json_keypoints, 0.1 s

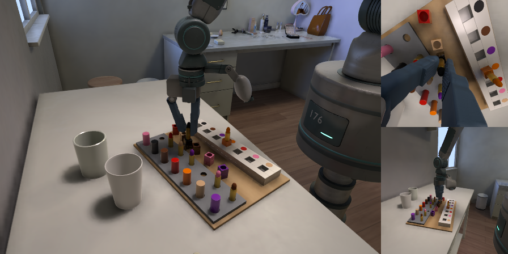R 551 -79 68, -2 2 -100, -88 47 3, 12. Base. Camera 765 482 419, -31 -81 -50, -94 34 3
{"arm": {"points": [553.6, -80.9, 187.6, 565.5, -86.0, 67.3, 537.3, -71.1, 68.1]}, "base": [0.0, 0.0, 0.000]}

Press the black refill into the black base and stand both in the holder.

{"arm": {"points": [553.4, -81.4, 181.4, 560.1, -83.6, 61.2, 542.4, -74.3, 61.7]}, "base": [0.1, 0.0, 0.000]}
